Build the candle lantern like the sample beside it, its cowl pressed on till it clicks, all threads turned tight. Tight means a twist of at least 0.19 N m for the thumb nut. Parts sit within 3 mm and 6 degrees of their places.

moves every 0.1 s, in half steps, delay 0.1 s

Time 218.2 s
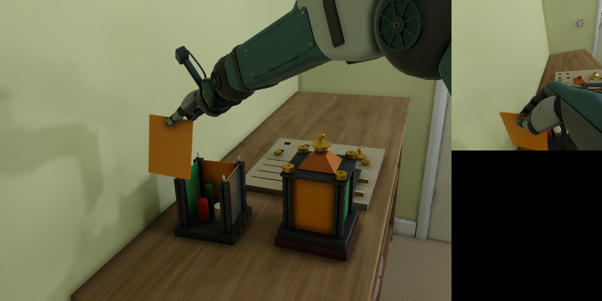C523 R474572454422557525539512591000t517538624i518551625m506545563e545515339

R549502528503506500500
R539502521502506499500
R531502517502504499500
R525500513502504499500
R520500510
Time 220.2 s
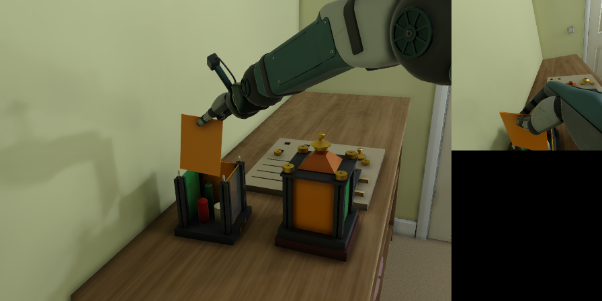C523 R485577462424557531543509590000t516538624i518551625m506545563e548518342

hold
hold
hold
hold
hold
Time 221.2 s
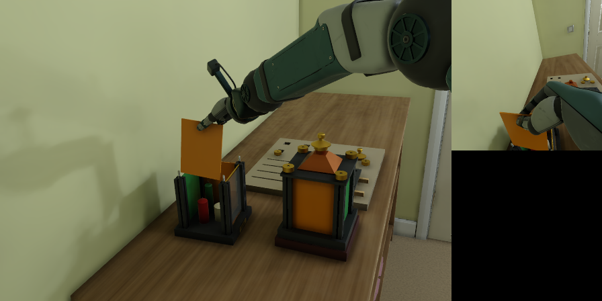C523 R485578462424557531543509590000t516538624i518551625m506545563e548519343

R502510499
R502512499
R502512499
R502510499
R502510499
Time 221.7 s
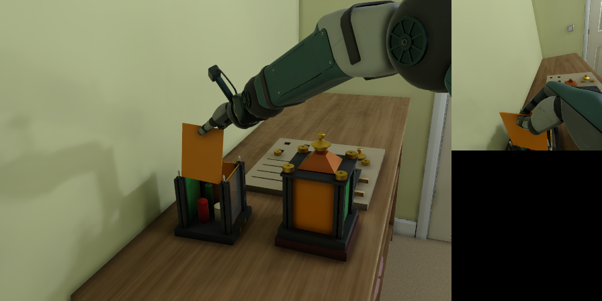C523 R485581462424557531543509590000t516538624i518551625m506545563e548520343

R502510499
R500508500
hold
hold
hold
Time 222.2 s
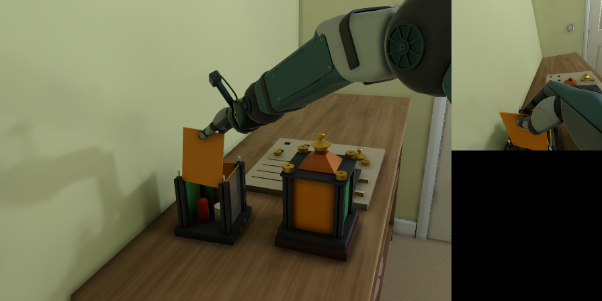C523 R485583462424557531543509590000t516538624i518551625m506545563e548520343

R496504498
R492510496500498500500
R489512496
R489512496
R489510496500498500500
R488512497
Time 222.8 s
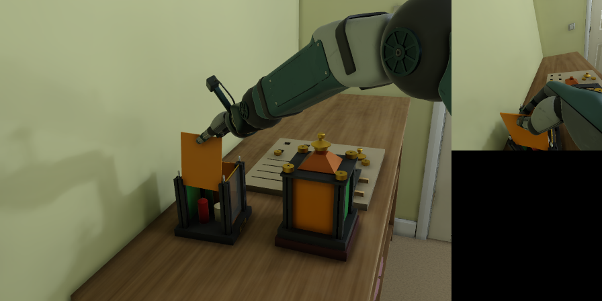C523 R483586461424557530542509590000t516538624i518551625m506545562e547522344

R489522498499496496500
R493534500497496492500
R496548501495494486500
R496558501492492483500
R496564501493490480500
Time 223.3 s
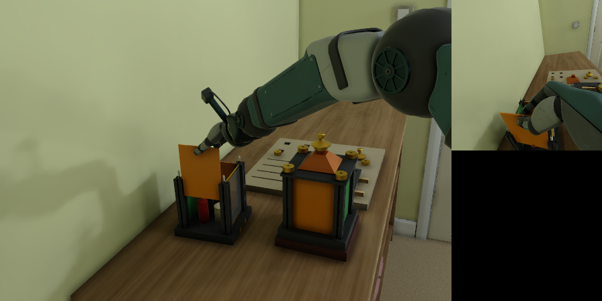C523 R482595461427564525539508592000t516538624i518551625m506545563e545529346

R498564501493490480500
R500560500496492488500
R500552500498496494500
R500536500
R500524500
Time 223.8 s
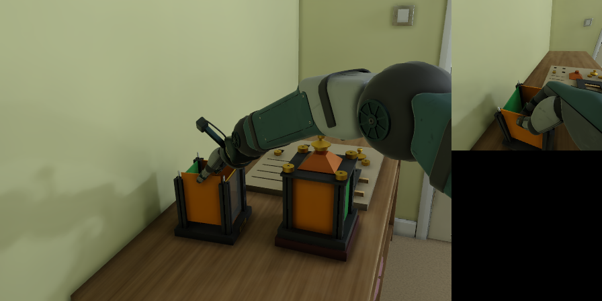C523 R482610461434573517534508594000t516538624i518551625m506545563e544541349

hold
hold
hold
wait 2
R499500498t501505499i500495498
Rt500501500i500499500
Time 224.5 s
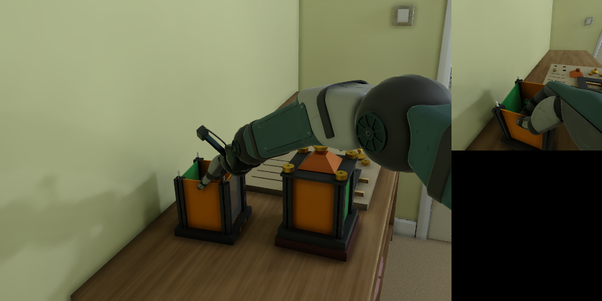C523 R482612461434573518534508594000t516538624i518551625m506545563e544541349

Rt500498500i500502500
Rt500496500i500504500
Rt500492500i499512500m500499503
Ri498512499m500499506
Rt499497500i498508500m500500505
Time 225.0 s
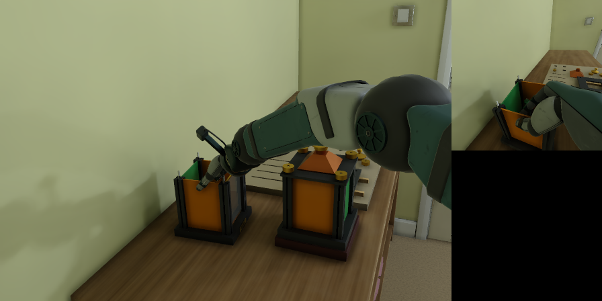C523 R481613461434573517534508594004t516532624i517559626m506544564e544541349

Rm500500503
R501490502i499499500m500498504
R500474500m500498504
R502472499
R502484499m500500502
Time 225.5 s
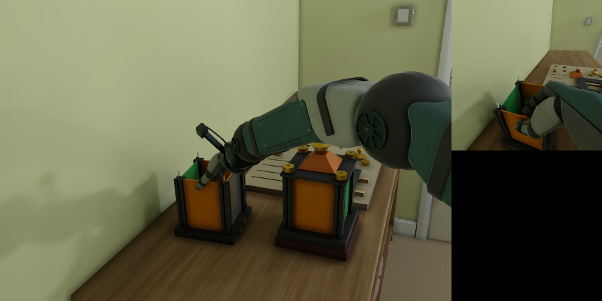C523 R482609461434573518534508594007t515530624i515563625m507542571e544539348

R500496500m500501502
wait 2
Rm500501501
hold
Rt500496501i500506502m499501505
Rt500483503i499519503m499504521
